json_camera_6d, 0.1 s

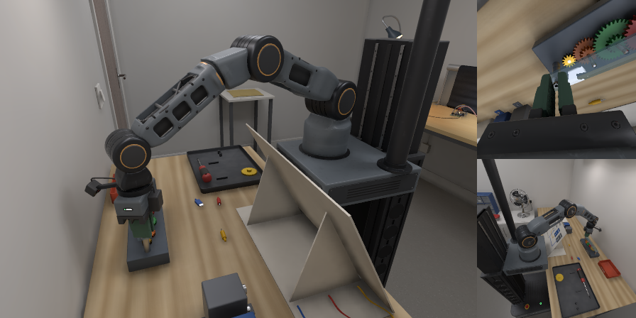R -207 153 616, 1 90 43, 2 -43 90, 9. Base. Camera 498, -1 -90 -43
{"arm": {"position": [-0.207, 0.153, 0.616], "rotation": [-1.000, 0.003, 0.023, 0.019, -0.431, 0.902], "gripper": 0.009}, "base": [0.000, 0.000, 0.000]}

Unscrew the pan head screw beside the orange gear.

{"arm": {"position": [-0.207, 0.152, 0.617], "rotation": [-0.941, -0.134, 0.311, 0.339, -0.407, 0.848], "gripper": 0.023}, "base": [0.000, 0.000, 0.000]}
